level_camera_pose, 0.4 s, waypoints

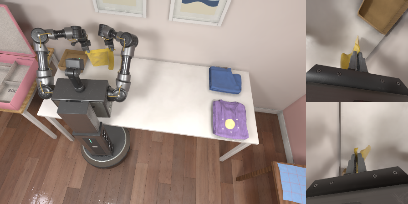R -305 1262 1215, 2 99 14, 24 13 -96, 6. L -507 1262 1186, 3 99 13, -20 -12 97, 4. Base. Camera 2344, 3 88 48, 100 -4 0
R424816554502599514524513404006 L373816547503599513480488597004 B500500500

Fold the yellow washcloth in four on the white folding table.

R428805547502599514502513401007 L374805548501599514499486599000
